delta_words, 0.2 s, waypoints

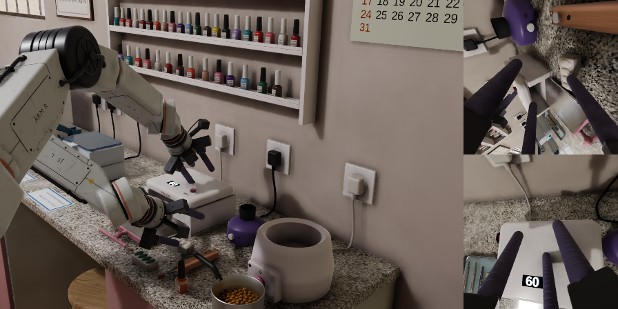R -87 487 1308, 33 78 54, 94 -31 -13, 60. L -114 540 1099, 44 53 73, -28 85 -45, 88. Camera 1410, 0 32 95, 100 -1 0

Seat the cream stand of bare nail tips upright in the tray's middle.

R down 20 near 1 tipnear 1 tipleft 1 open 1 L right 1 down 2 away 1 tipaway 0 close 1
